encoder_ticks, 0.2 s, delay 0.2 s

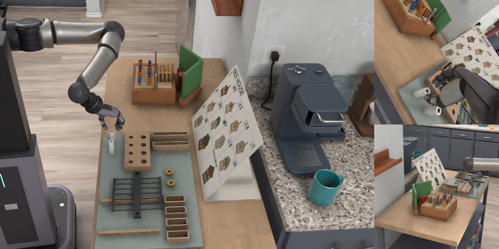R joints 82 81 -64 129 131 -102 -130, -140 -413 907, 0 0 -100, 14 -99 0, 26, tips 13 20 104, 18 59 105, 3 59 105, -10 60 102. Torso joints 798. Base. Camera -1289 -402 1897, 74 -19 -65, -19 -98 6
2978,2967,1322,3520,3538,890,568,26,13,20,104,18,59,105,3,59,105,-10,60,102,798,0,0,2048

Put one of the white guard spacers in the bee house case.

2979,2968,1325,3517,3538,896,566,26,13,20,104,18,59,106,3,59,105,-10,60,102,798,0,0,2048
